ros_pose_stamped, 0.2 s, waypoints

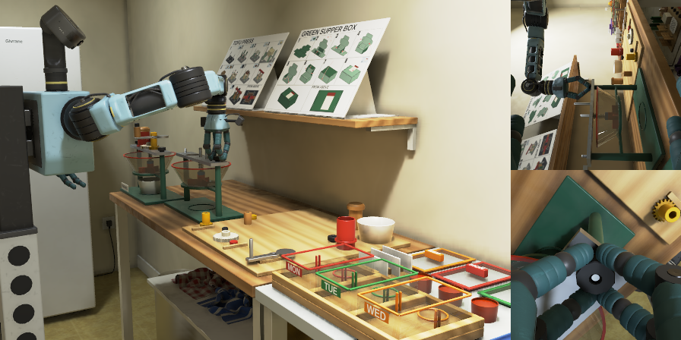R 481 -182 209, 0 0 -100, -83 -56 0, 1, tips 19 -9 131, 19 8 131, -19 8 130, -19 -7 130. L 164 236 155, 21 -98 3, 3 -3 -100, 112, tips 19 66 131, 19 -66 131, -19 -66 131, -19 66 131. Base. Camera -420 -1678 448, 57 81 -16, 82 -57 -1
right_pose: {position: {x: 0.4811, y: -0.1822, z: 0.2086}, orientation: {x: 0.884, y: -0.468, z: -0.001, w: 0.002}}
right_gripper: {position: 0.0011}
right_thumb: {thumb_x: 0.0188, thumb_y: -0.0093, thumb_z: 0.1308}
right_index: {index_x: 0.0186, index_y: 0.0080, index_z: 0.1305}
right_middle: {middle_x: -0.0186, middle_y: 0.0076, middle_z: 0.1300}
right_ring: {ring_x: -0.0186, ring_y: -0.0069, ring_z: 0.1298}
left_pose: {position: {x: 0.1640, y: 0.2364, z: 0.1547}, orientation: {x: -0.066, y: 0.692, z: -0.714, w: 0.085}}
left_gripper: {position: 0.1117}
left_thumb: {thumb_x: 0.0186, thumb_y: 0.0661, thumb_z: 0.1310}
left_index: {index_x: 0.0186, index_y: -0.0661, index_z: 0.1311}
left_middle: {middle_x: -0.0186, middle_y: -0.0661, middle_z: 0.1311}
left_ring: {ring_x: -0.0186, ring_y: 0.0661, ring_z: 0.1310}
base: {forward: 0.0000, left: 0.0000, turn_left: 0.000}

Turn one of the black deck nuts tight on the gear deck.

right_pose: {position: {x: 0.4815, y: -0.1824, z: 0.2081}, orientation: {x: 0.706, y: -0.708, z: 0.002, w: 0.002}}
right_gripper: {position: 0.0021}
right_thumb: {thumb_x: 0.0183, thumb_y: -0.0092, thumb_z: 0.1306}
right_index: {index_x: 0.0186, index_y: 0.0086, index_z: 0.1309}
right_middle: {middle_x: -0.0186, middle_y: 0.0091, middle_z: 0.1306}
right_ring: {ring_x: -0.0186, ring_y: -0.0088, ring_z: 0.1306}
left_pose: {position: {x: 0.1642, y: 0.2360, z: 0.1548}, orientation: {x: -0.065, y: 0.693, z: -0.713, w: 0.085}}
